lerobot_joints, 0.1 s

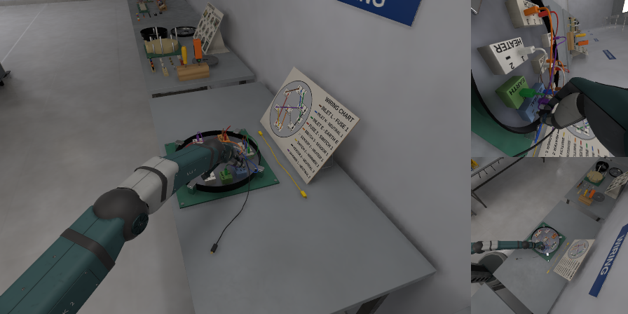R joints 40 77 36 16 -53, 695 -557 79, 0 -62 -78, 100 -1 1, 1, tips 13 36 125, 16 59 127, 7 45 63. Torso joints 625. Base. Camera -50 -339 766, 74 -20 -65, -26 -97 0
{"j1.pos": 40.1, "j2.pos": 76.6, "j3.pos": 35.8, "j4.pos": 15.9, "j5.pos": -52.7, "grip.pos": 1, "thumb_x.pos": 12.8, "thumb_y.pos": 35.9, "thumb_z.pos": 124.9, "index_x.pos": 15.6, "index_y.pos": 59.1, "index_z.pos": 126.6, "middle_x.pos": 6.8, "middle_y.pos": 44.7, "middle_z.pos": 63.4, "t1.pos": 625.4, "forward.pos": 0.0, "left.pos": 0.0, "turn_left.pos": 0.0}

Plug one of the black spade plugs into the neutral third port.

{"j1.pos": 40.0, "j2.pos": 76.6, "j3.pos": 35.8, "j4.pos": 15.9, "j5.pos": -52.7, "grip.pos": 0, "thumb_x.pos": 15.4, "thumb_y.pos": 43.6, "thumb_z.pos": 122.9, "index_x.pos": 16.7, "index_y.pos": 50.2, "index_z.pos": 124.2, "middle_x.pos": 6.8, "middle_y.pos": 44.3, "middle_z.pos": 66.4, "t1.pos": 625.4, "forward.pos": 0.0, "left.pos": 0.0, "turn_left.pos": 0.0}
